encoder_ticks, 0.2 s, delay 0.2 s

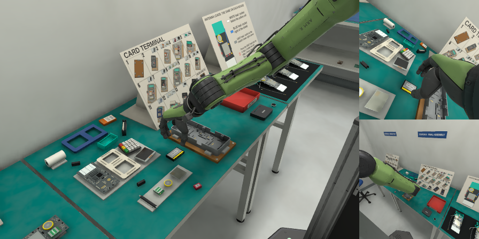R joints -10 38 103 -89 86, 373 -455 892, -1 0 -100, 20 -98 0, 48, tips 15 15 124, 24 78 126, 6 78 125, -10 40 66. Torso joints 834. Base. Camera 783 102 1443, -50 -65 -57, -79 61 0
1940,2476,3220,1040,3029,48,15,15,124,24,78,126,6,78,125,-10,40,66,834,0,0,2048

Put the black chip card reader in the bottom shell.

1940,2477,3221,1038,3029,48,15,15,124,24,78,125,6,79,125,-10,40,67,825,0,0,2048
